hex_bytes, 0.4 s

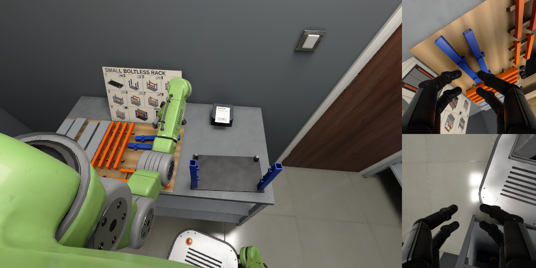R 250 1108 -29, 19 98 -8, -98 19 2, 40, tips 18 -28 147, 18 28 147, -18 28 147, -18 -28 147. L -187 667 511, -43 90 -2, -52 -26 -81, 28, tips 18 22 147, 18 -21 147, -18 -22 147, -18 22 147. Base. Head 20 55. Camera 1625, 0 82 57, 100 0 0

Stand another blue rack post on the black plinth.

8008047FD800800800AF28008008008008008008008008008008008004B4951B376B575929EC6D800800800800800800800800800800800800800800800800800
